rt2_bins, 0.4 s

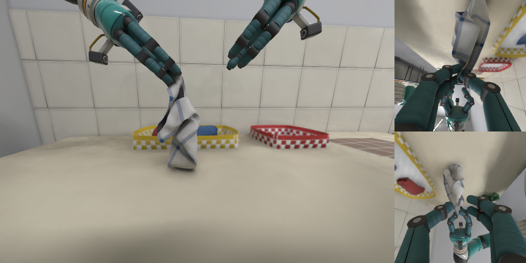R 450 -92 1017, 2 64 -77, -100 3 0, 24, tips 0 -21 145, 12 20 147, -12 20 147. L 460 34 992, -5 -74 -68, 100 -6 -1, 0, tips 0 5 146, 12 -4 147, -12 -5 147. Base. Head -3 12. Camera 185 -5 935, 98 -5 -21, -5 -100 0

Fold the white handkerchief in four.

0 129 96 123 136 128 122 184 128 124 128 128 132 128 128 132 128 126 127 147 160 124 130 255 128 128 128 128 128 128 128 128 128 128 128 128 128 128
